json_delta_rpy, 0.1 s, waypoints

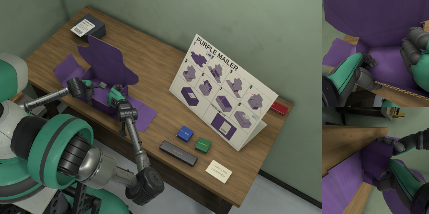R 488 -89 849, 84 4 -55, -7 100 -4, 0, tips 13 44 122, 22 59 126, 4 56 124, -13 53 121, -27 56 110. L 430 42 822, -6 -9 -99, -86 -49 9, 57, tips 15 -11 125, 21 -82 126, 4 -83 125, -12 -82 122, -28 -85 109. Base. Camera -241 -602 2103, 50 22 -84, 41 -91 0

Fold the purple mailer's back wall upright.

{"right": {"position": {"x": 1.0, "y": 0.3, "z": -4.9}, "rotation": {"roll": 0.1, "pitch": 0.9, "yaw": 0.0}, "thumb": {"thumb_x": 0.0, "thumb_y": -1.0, "thumb_z": 0.0}, "index": {"index_x": 0.2, "index_y": 1.1, "index_z": 0.1}, "middle": {"middle_x": 0.0, "middle_y": 1.0, "middle_z": 0.0}, "ring": {"ring_x": 0.0, "ring_y": 1.0, "ring_z": 0.0}, "little": {"little_x": 0.1, "little_y": 0.9, "little_z": 0.0}}, "left": {"position": {"x": 1.7, "y": -1.1, "z": -9.2}, "rotation": {"roll": -0.9, "pitch": 1.0, "yaw": -0.1}, "grip": 0.57, "thumb": {"thumb_x": 3.0, "thumb_y": -6.0, "thumb_z": -1.0}, "index": {"index_x": 0.0, "index_y": -0.6, "index_z": -0.7}, "middle": {"middle_x": 2.0, "middle_y": -8.0, "middle_z": 2.0}, "ring": {"ring_x": 0.0, "ring_y": -0.2, "ring_z": 0.0}}, "base": {"forward": 0.3, "left": 0.6, "turn_left": 0.0}}
